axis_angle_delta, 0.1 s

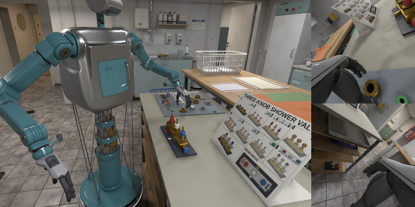R 331 -461 798, 0 0 -100, 100 0 0, 96, tips 15 -12 123, 21 106 124, 4 106 125. L 341 412 859, 0 0 -100, -100 8 0, 62, tips 15 -9 124, 24 -85 126, 6 -86 125. Base. Camera 915 -680 1337, -56 75 -36, 80 60 1

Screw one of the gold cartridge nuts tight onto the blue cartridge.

left position: 0.2 0.3 -1.6; gripper: 6.2; thumb: 0.0 0.0 0.0; index: 0.0 0.0 0.0; middle: 0.0 0.0 0.0
